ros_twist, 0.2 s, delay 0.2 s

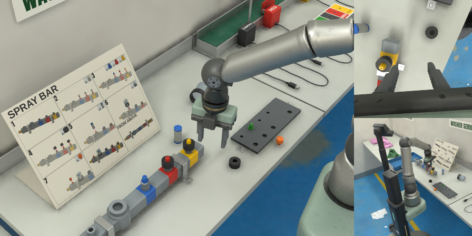R 421 151 132, 0 0 -100, -99 -13 0, 55. Base. Camera 47 1017 1047, 36 -65 -67, -87 -49 0

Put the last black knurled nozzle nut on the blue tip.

twist: {linear: {x: -0.092, y: -0.108, z: -0.095}, angular: {x: 0.01, y: -0.01, z: 1.87}}
gripper: {position: 0.055}
cmd_vel: {linear: {x: 0.000, y: 0.000}, angular: {z: 0.00}}
